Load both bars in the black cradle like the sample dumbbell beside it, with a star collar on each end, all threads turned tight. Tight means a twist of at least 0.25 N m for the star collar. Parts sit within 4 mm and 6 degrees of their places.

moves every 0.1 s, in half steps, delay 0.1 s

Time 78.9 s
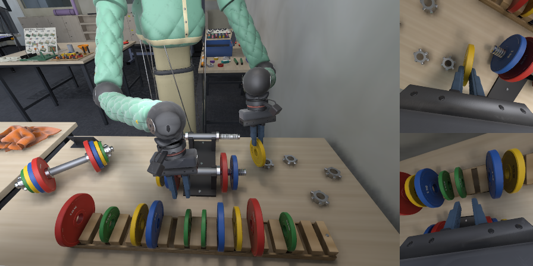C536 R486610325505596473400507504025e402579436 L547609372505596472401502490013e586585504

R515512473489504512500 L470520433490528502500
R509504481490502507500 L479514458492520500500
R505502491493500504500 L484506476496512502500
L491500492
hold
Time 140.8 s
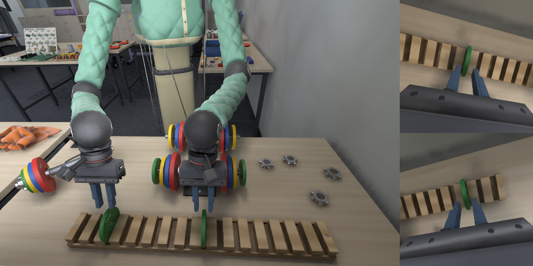C536 R433612323498594465400500506025e370584450 L499612319498594466400500506025e541570459

hold
R503496503
hold
hold
R500504500 L500504500
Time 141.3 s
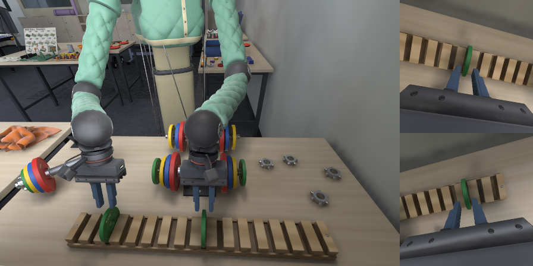C536 R433611323498594465400500506025e370584450 L499612319498594466400500506025e541570459

R500514497 L500514497
R501526493 L500526494
R501532490 L501532490
R501524493 L501524493
R500514497500500500500 L500512497
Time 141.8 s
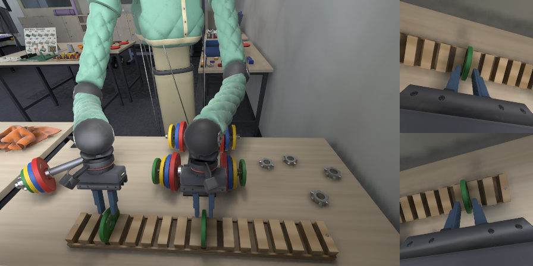C536 R433618321498594465400500506025e372584449 L499618317498594466400500506025e539570458

R500504500 L500502500
hold
hold
R500496503500500500475 L502496504499500501475
hold
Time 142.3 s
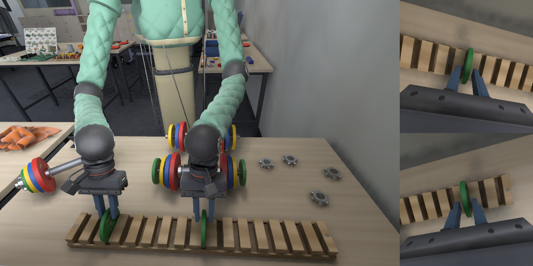C536 R433620321498594466400500506025e372584449 L499619317498594466400500506024e538570458

R501496501 L501498501500500500500
hold
hold
hold
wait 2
R502484504 L502486504
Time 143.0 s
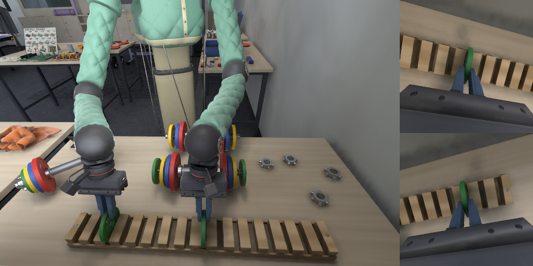C536 R433620321498594466400500506011e372584449 L499620317498594466400500506011e538569457

R502470507 L502472507
R502452510 L502452510e507484487
R502442513 L502442513
R502448513 L503448511
R502464510 L502464510
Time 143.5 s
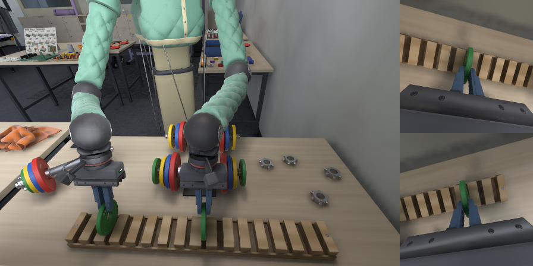C536 R433609323498594466400500506011e370583449 L499609319498594466400500506011e542569458

R502484504 L502482504
hold
hold
hold
hold
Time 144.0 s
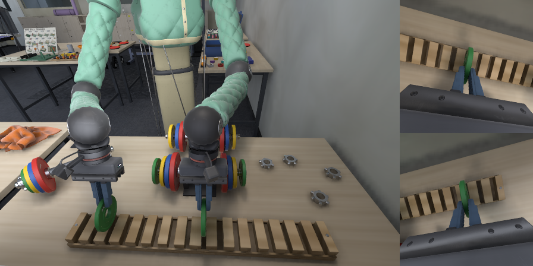C536 R433609322498594466400500506011e370583448 L499609319498594466400500506011e542569458

hold
R500490506 L500492506
L500492506
hold
hold
hold
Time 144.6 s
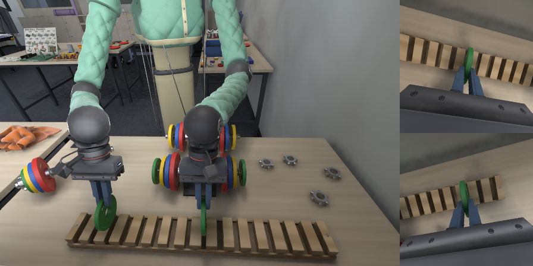C536 R433608323498594466400500506011e370583449 L499609319498594466400500506011e542569458

hold
R505492515 L503480508
R508494530 L503464517
R511496552 L505440527
R517498572 L508422538
R521500586 L516412553
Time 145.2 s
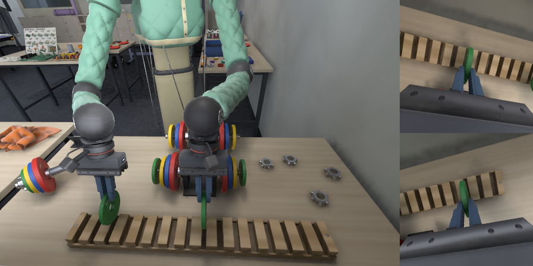C536 R435609331498594466400500506011e368586455 L500600323498594466400500506011e546571460

R524502597e487522543 L524412564
R524502600 L533426576
R522502598 L543442582
R524504597 L552464588
R524504597 L558484590
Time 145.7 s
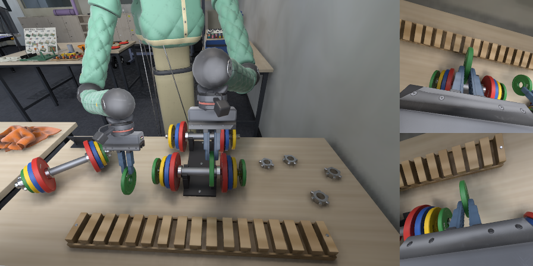C536 R442611359498594466400500506011e363593471 L510581345498594465400500506011e558577471

R524504597 L560504590e557528565
R524502597 L562516589e557526571
R524502600 L563528587
R522502598 L562536583
R522504598 L563544582
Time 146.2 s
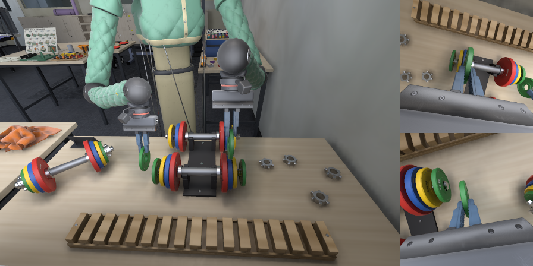C536 R448613386498594466400500506011e360598488 L526587368498594466400500506011e574586493

R522504596 L560548576
R522504593e497508544 L560552573
R522504590 L560556573
R516500573 L557556571
R513500559 L554560571
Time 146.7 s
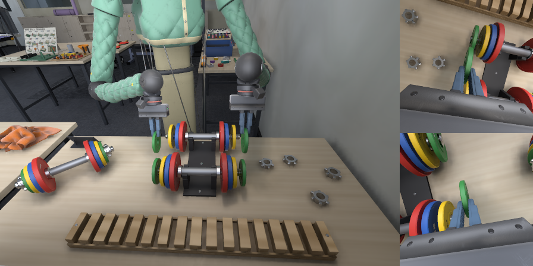C536 R453615410498594466400500506011e359600502 L542603388498594466400500506011e586590519

R510498539 L542554575
R505496524 L526548580
R500496511 L505534573
R499496504 L485518560
L478506543
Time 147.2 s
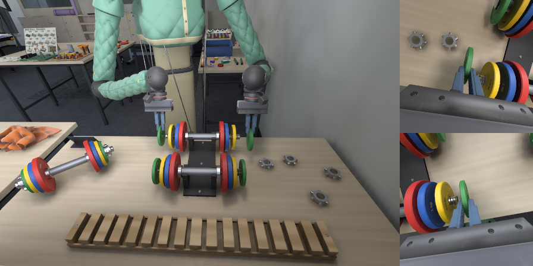C536 R455615416498594466400500506011e359601506 L547615407498594466400500506011e591592541

L482498525
hold
L497496503
hold
hold
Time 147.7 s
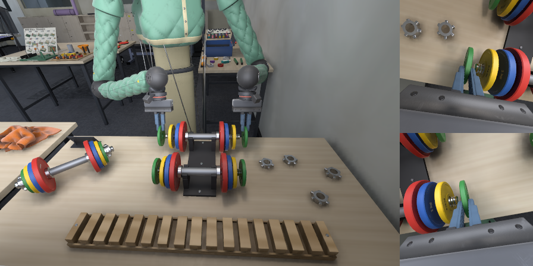C536 R455615416498594466400500506011e359601506 L545616410498594466400500506011e591592543

hold
hold
R497496500
R494498500 L494496500
hold
hold
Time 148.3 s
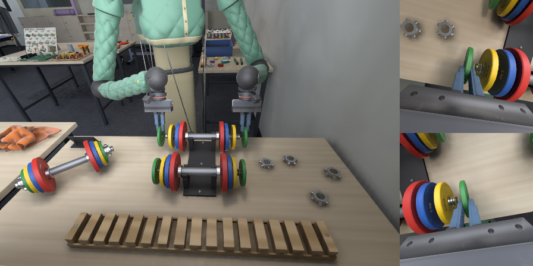C536 R454616416498594466400500506011e358601506 L544616410498594466400500506011e590592543

hold
R507494501 L494492503
R513494501 L486492503
R517494500 L482492502
R518494501 L480494503
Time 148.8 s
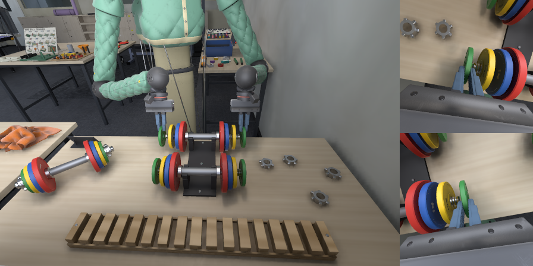C536 R457615415498594466400500506011e361601505 L542615410498594466400500506011e589593543

R517494502 L482494505
R513494501 L485494505
R507494501
L496494502
hold
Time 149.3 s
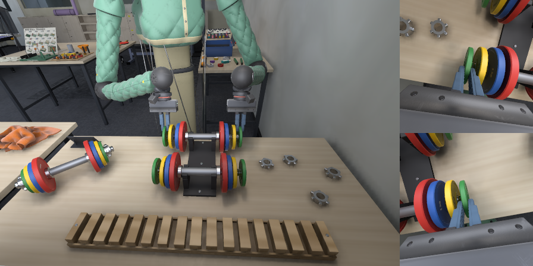C536 R460615415498594466400500506011e364602504 L539615410498594466400500506011e588594542

hold
R504496501 L492494503
R513496501 L486494503
R516494501 L483496503
R511496500500500500510 L484498502500500500510
R504498501500498500505 L490498502500500500505
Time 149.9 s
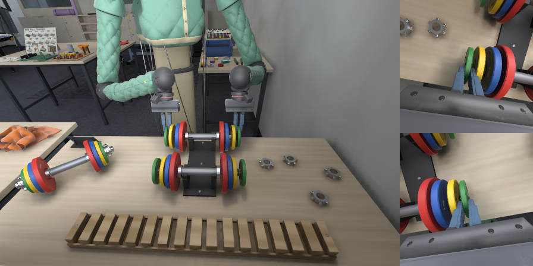C536 R463615415498594466400500506011e367603503 L537615411498594466400500506011e586594541

hold
R499498501 L496498502
hold
hold
hold
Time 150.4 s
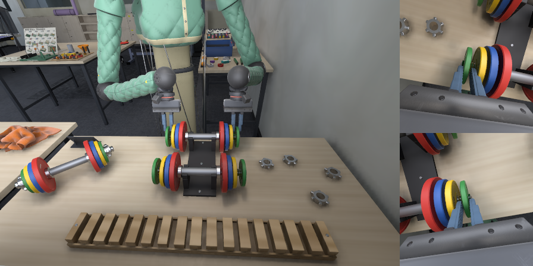C536 R463615415498594466400500505016e366603503 L536615411498594466400500506016e586594541

R499486499 L500484497
R498472493 L498470493
R500448483494502500500e510498466 L500454486497500500500
R502430474489504500540e516496454 L505446477497498500540
R517422464482506502540e531498447 L526456470496496499540
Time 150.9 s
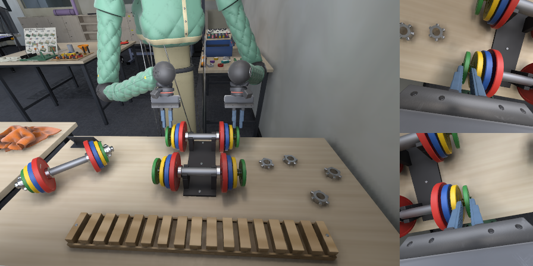C536 R463605411497593462400500507016e368603497 L537607407498594465400500505016e586594536

R538428457476508502540e547500442 L549476466493494499540
R564442456470510502540 L573498461492492500540
R581466458470510502524 L585516460490490499531
R592484461473508502500 L595524458489490497500
R595498466475508501500e580502463 L595528461489490497500
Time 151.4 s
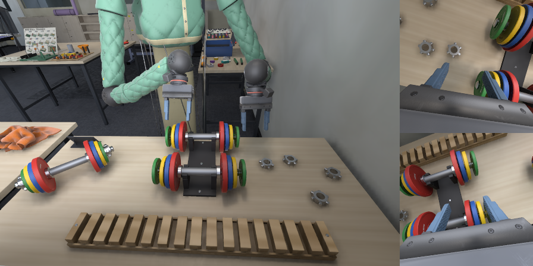C536 R484593398491579439401501516074e385603484 L559609395503590457400501497074e592590535

R594508471476510499500e578500470 L592528461487490499500
R590516475479510499500e580500477 L588528462487490499500
R590522478483508500500e582498481 L590528461489488497500
R591526479487508499500e584496481 L590528461490490499500
R590530481490508499500 L590526461490490499500
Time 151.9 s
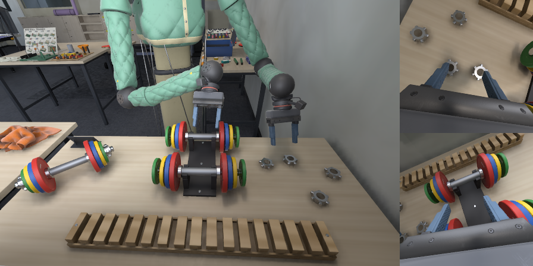C536 R511600391484568428403504525074e407603478 L585618383508585448401501487074e596588536

R589532482493508499500 L590528461489490497500
R587534484497508497500 L588528460489490497500
R590536486500508497500e596482486 L590528461489490497500
R587536486503508497500e596476483 L585526462489490497500
R587538486506508497500e600472488 L581524464489490497500
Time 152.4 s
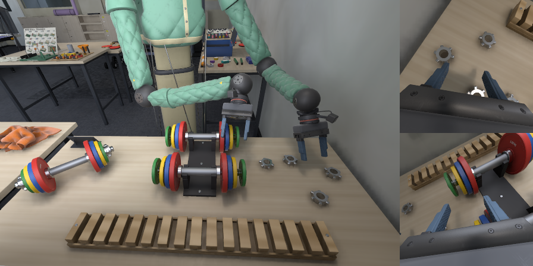C536 R536610386479567429406505533074e432600476 L611627372514580441403501477074e597586532

R589540488507508498500e603466482 L569518469490490499500
R586540491510508498500e588454451 L552514477493492499500
R582542489513508498500e576442429 L535508486496496499500
R570546490513508498500e572440433 L520502491
R554548493513508498500e561444442 L508498497499498499500
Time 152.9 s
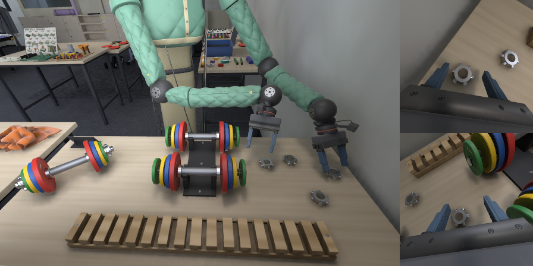C536 R558622383473573437409502541074e454588464 L622631367517577438404500473074e598585527

R532542498510506498500e543454452
R516530501507502498500e530468471
R504518501504500498500e522482491
hold
R497498503501500499500
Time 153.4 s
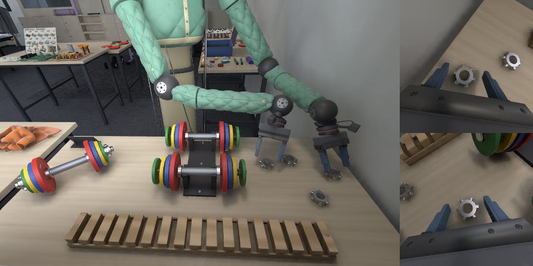C536 R563630382472576442410500543074e459582458 L622630367518576438404500472074e597585527

hold
R497498500
hold
hold
hold
hold
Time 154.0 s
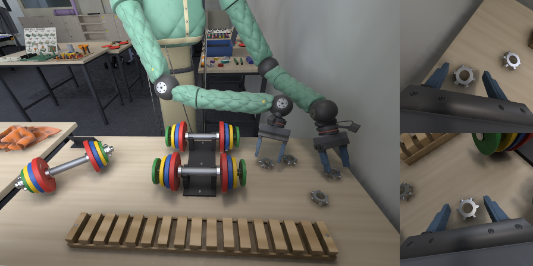C536 R563630382472577442410500543074e459582458 L622631367518577438404500472074e597585527

R497496500
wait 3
R497504500500502500500 L499504499500504500500
R499514499 L500512497500510500500
R499522499500502500500 L500522500500514500500
R497526500500504500500 L499528501500516500500
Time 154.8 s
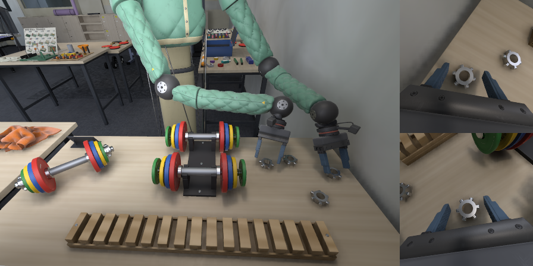C536 R563633381471577442410500544074e460582459 L623633366515577437403500477074e599584527

R496522502e518488492 L496522502500512500500
R497512503e514484485 L496512502500508500500
R497504500e514486488 L496504502
hold
hold
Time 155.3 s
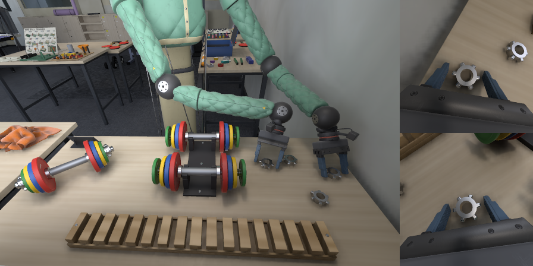C536 R563638381470577443411500546074e460581458 L622638366509577436401500485074e600583527

hold
R497496503500500500460 L497496503499500499460
R497496503500500500460 L497496503499500499460
R497496500499500499460 L499496501500500500460
R497496500499500499460 L499496501500500500490
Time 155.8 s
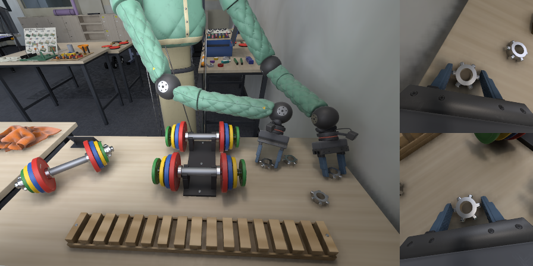C536 R563638381470577443411500546058e460581458 L622638366510576436401500485058e600583527

R497496500500500500490 L497496500500500500490
R499496501500500500490 L496496502500500500490
R499496501500500500490
hold
hold
hold
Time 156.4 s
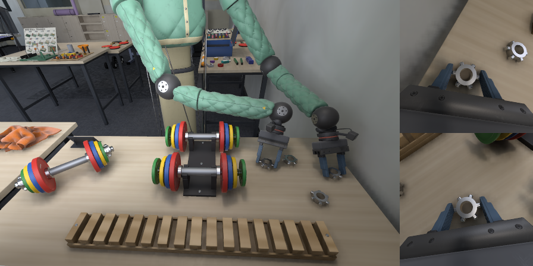C536 R563638381470577443411500546058e461581458 L622638366509576436401500485058e600583527

hold
R496484502
R496466502500502497500 L499494501
R494444500501502490500 L499482501
R489424503501502482500 L494468503501498501500
R472412504502504474500e456514491 L483454509503490511500
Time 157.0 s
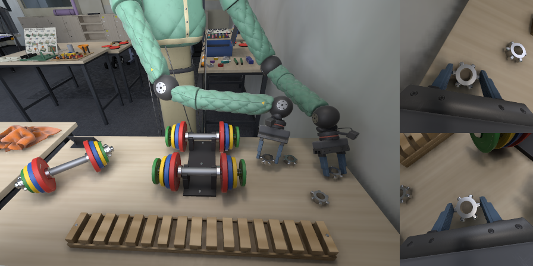C536 R562627381476579444412506547058e455583457 L622635366509577437401499485058e601583527

R455410504502504472500e440520493 L469450518505480521500
R435418502501504470500e428526500 L443456531508472532500
R421434502501506470500e421530511 L418470540512470542500
R410448502502506469500e414532518 L405484548515468548500
R407458502502504469500e413532522 L404494549521470548500
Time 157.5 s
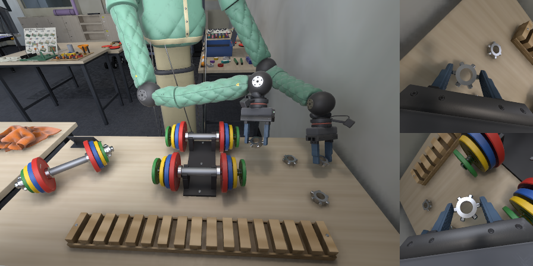C536 R544608382497584446419530551058e432592460 L606627375498584445413471459058e593589531

R404468502502504469500e409532529 L402498551527472550500
R401474503502506472500e409528535 L405496548531474549500
R400480501502506472500e408524539 L409496546535476544500
R398484503502504469500e404520544 L412498546539478543500
R400488504502504469500e405518548 L415498546541480541500
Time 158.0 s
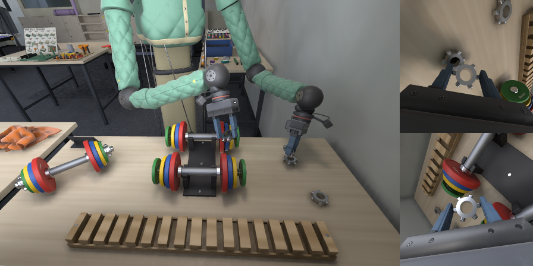C536 R517601382520583448433550555058e404601471 L581627388471590468444457430058e580596530

R397490504501504470500e404514552 L418494546545478540500
R395492506501504470500e404510555 L422494544548478537500
R397494507502504469500e404504558 L425492542549480536500e462506464
R397498510502506469500e404498563 L426492540550478534500e495496473
R397500515502506469500e403494568 L430490539550478531500e526484484
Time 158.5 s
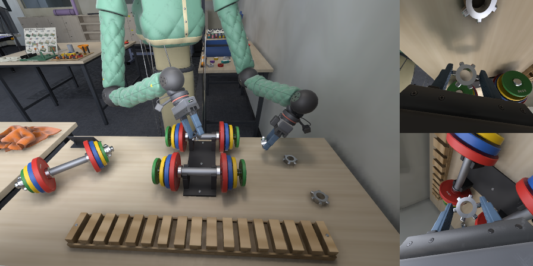C536 R489600384541575448453566559058e376603489 L560625400444583498473479406058e571599525

R401504520503504470500 L439492536546478527500e534484491
R403510524502504472500 L444492530542480526500e527486492
R405516531501504470500 L453492527537482522500e524488492
R410524539502504469500 L464492521529486516500e520490494
R423536549502504469500 L476494513519490512500e517492494
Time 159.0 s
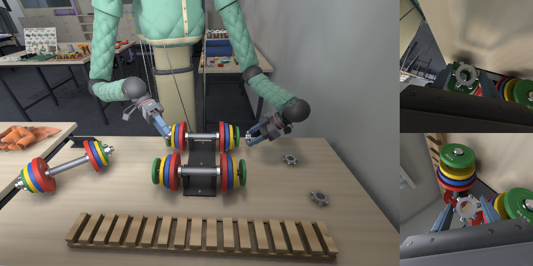C536 R461605392561560448478575562058e349597512 L545624408426565515492513401058e578596526

R435548560502504469500 L486496509513494507500e514492494
R461554565502504472500 Le508494491
R483556564501504473500
R499550557502504477500 L500498500
R504538545502504483500
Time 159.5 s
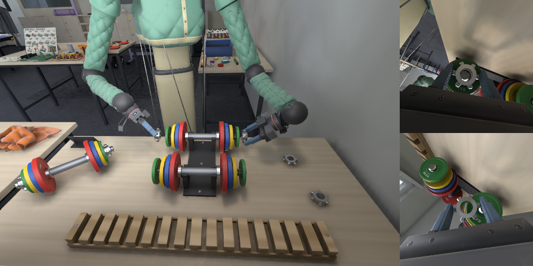C536 R453620408572545447500577564058e335590535 L544624408425564516494517402058e580595526

R508522530500502489500
R508514518500500492500
R504506510
hold
hold
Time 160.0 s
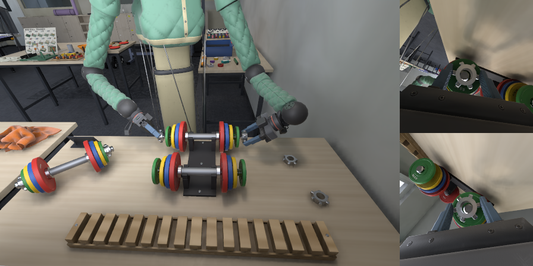C536 R454623412574541446504577564058e333588538 L544624408425564516493517402058e580595525

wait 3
R503496503 L503496503
hold
hold
L500498503
hold
R501498501500500500504 L499496501500498500504
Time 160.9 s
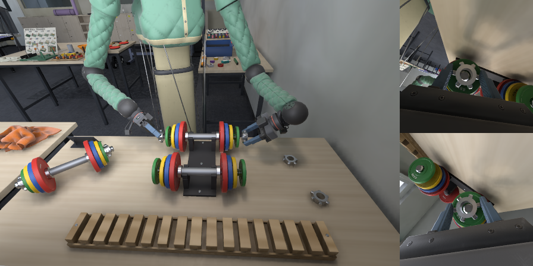C536 R455623412574541446504577564058e334589538 L544624408425564516493517402058e580595526

R506496503 L494496503e507496496
R510496501 L490498504e515492495
R513496501 L489496503e517490494
R513496501 L487496502e514490494
R513496501 L486496503
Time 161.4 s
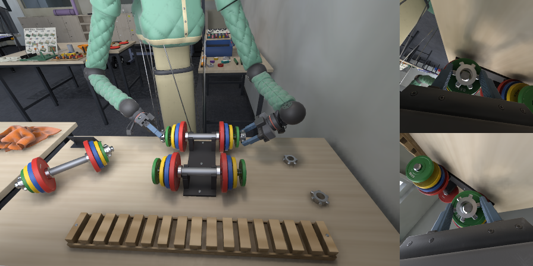C536 R457623412574541446504577564059e337590538 L541624409425564516494517402059e584593526

R513498501 L489496503
R507496501 L492496503
hold
hold
R507496501507500498492 L493496502490500502492
R506498503518500498500 L493496502479500502500
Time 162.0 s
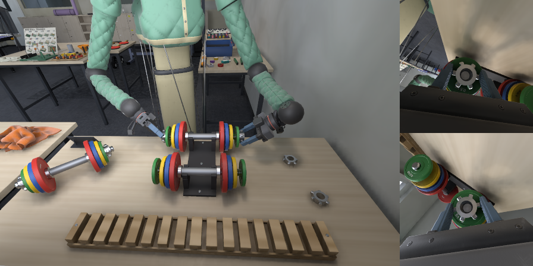C536 R458623412573543447504575566059e338591539 L541624409425564514494515401059e584593527

R507498504532500498500 L494496500466500504500
R507498504542500496500 L494496500455500504500
R507500504551500496500 L493496499444500504500
R507498504556500496500 L493496499436500506500
R507498504559500496500e512512432 L493494499435500505500
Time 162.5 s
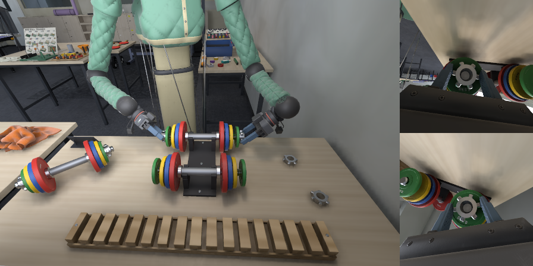C536 R458623412575559469505542591059e341594530 L541624407423562485495470405059e581597542

R506498506561500494500e511510428 L493494499435502505500
R506498506556500496500e515508435 L493494499441502504500
R506496506548502496500e517506444 L494494500448502503500
R507496504535502498500e516506457 L493494502459502502500
R506496503524502498500e515506470 L494496503473500502500
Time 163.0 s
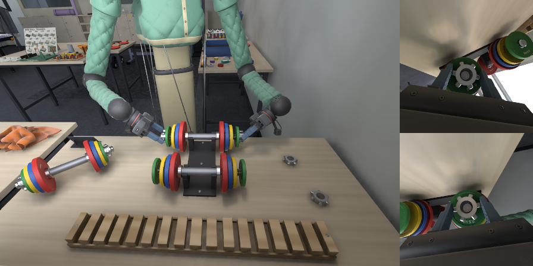C536 R458624413576564497506498600059e342594516 L540623406421546458496429429059e571602556

R500496503513502498500 L500496503486502500500
R496496502 L504496504
R494496503 L506496503
hold
hold
R499498501501500501513 L503498503500500500513
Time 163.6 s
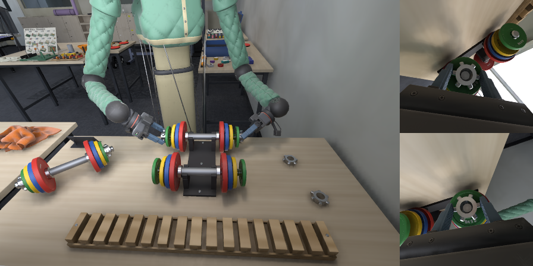C536 R458624413577564502506490599059e342594515 L540623406421542455496423436059e570602557

R500498503 L502498504
R501498501500502500500
R501498501
hold
hold
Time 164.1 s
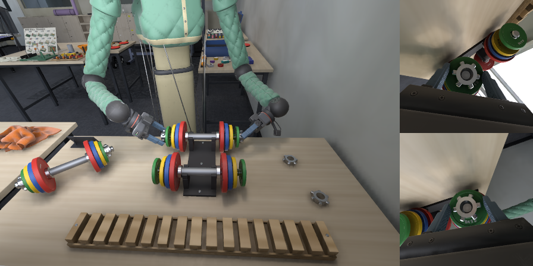C536 R459624413577564502506490599072e343595515 L541623407421542455496423436072e570602557

hold
L499496501
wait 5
R499498501
hold
hold
hold
R492490503 L512492508
R480480503 L524486515
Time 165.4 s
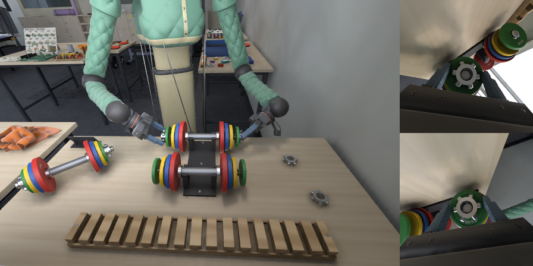C536 R458623413577564502506490599072e342594515 L541623407421542455496424436072e570602557

R465468502 L540476524
R453458500499500501500 L550468531501498496460
R456460500495502511500 L545466526507490484460
R469470506488504524460 L527468512513480474460
R491478519483504536460 L501464496519474466460e520492499
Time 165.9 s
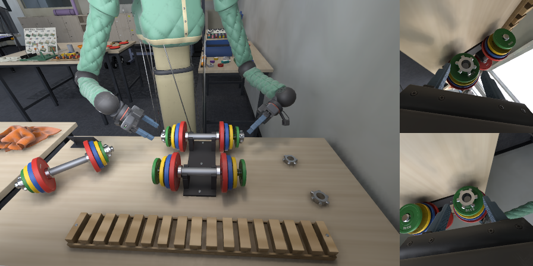C536 R448614414570571497509495600068e333589515 L552615412430553452494428431046e579598564

R508484530480506542460 L483462483520470458477e508498474
R521490533477508544477 L471462475521468454500e494506451
R528494532476508549500 L467466474523466456500
R532498530474508550500 L467476471522466457500
R532504530474508550500 L471488470520470458500
